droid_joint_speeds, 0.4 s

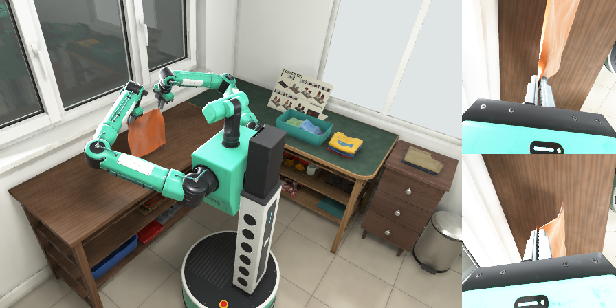R joints 110 36 -81 101 -90 100 -20, 606 -158 1074, 35 -3 -94, -93 9 -35, 3. L joints 107 23 -78 93 88 -99 -26, 623 50 1072, 34 -4 -94, -94 8 -35, 5. Torso joints 483. Base. Camera -541 1024 1963, 40 -70 -60, -85 -53 5

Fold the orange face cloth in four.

[0.00, 0.00, 0.00, 0.00, 0.00, 0.00, 0.00, 1.00, 0.00, 0.00, 0.00, 0.00, 0.00, 0.00, 0.00, 0.94, 0.000, 0.000, 0.000, 0.000]
